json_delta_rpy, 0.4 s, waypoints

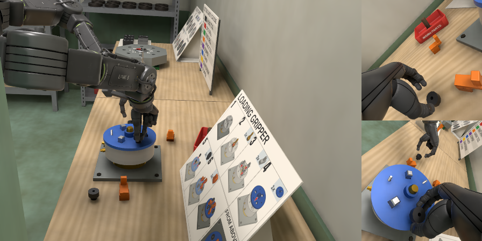R 520 -41 982, -3 -19 -98, 22 96 -19, 29, tips 11 18 105, 20 60 105, 5 60 105, -8 35 48, -18 35 44. L 487 241 912, 0 0 -100, -100 0 0, 34, tips 12 -16 104, 19 -62 105, 5 -63 105, -8 -34 55, -18 -33 50. Base. Camera 538 -916 1447, 10 90 -43, 99 -8 7

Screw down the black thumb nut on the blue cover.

{"right": {"position": {"x": -0.5, "y": 1.7, "z": 0.0}, "rotation": {"roll": 0.6, "pitch": 0.2, "yaw": 35.4}, "grip": 0.12, "thumb": {"thumb_x": 1.4, "thumb_y": 5.3, "thumb_z": -0.4}, "index": {"index_x": 0.0, "index_y": -3.3, "index_z": 0.1}, "middle": {"middle_x": 0.0, "middle_y": -3.0, "middle_z": 0.9}, "ring": {"ring_x": -0.1, "ring_y": -0.5, "ring_z": 6.3}, "little": {"little_x": 1.0, "little_y": -1.5, "little_z": 5.4}}, "left": {"position": {"x": 0.4, "y": 0.7, "z": -0.4}, "thumb": {"thumb_x": 0.2, "thumb_y": 0.2, "thumb_z": 0.0}, "index": {"index_x": 0.0, "index_y": 0.3, "index_z": 0.0}, "middle": {"middle_x": 0.0, "middle_y": -0.1, "middle_z": 0.0}, "ring": {"ring_x": 0.0, "ring_y": -0.1, "ring_z": -0.4}, "little": {"little_x": 0.5, "little_y": -0.3, "little_z": -0.7}}, "base": {"forward": 0.1, "left": 0.0, "turn_left": 0.0}}
